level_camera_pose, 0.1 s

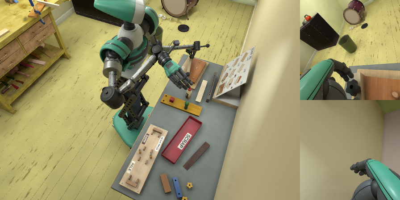R 184 764 671, 67 57 -47, -1 -63 -78, 96, tips 15 -12 123, 21 106 124, 4 106 125, -13 107 122, -28 104 102. L 376 1280 1438, 1 100 0, 16 0 -99, 45, tips 15 -17 124, 23 -77 125, 6 -77 126, -10 -40 66, -21 -39 60. Base. Camera 1375, 0 81 59, 100 0 0
R546691418567557453499437422096t500500500i500500500m500500500r500500500l500500500 L594820609501600500516500401045t500500500i500500500m500500500r500500500l500500500 B500500500

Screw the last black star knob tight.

L594820609500600500515500401043t500498500i500502500m500502500r500500499
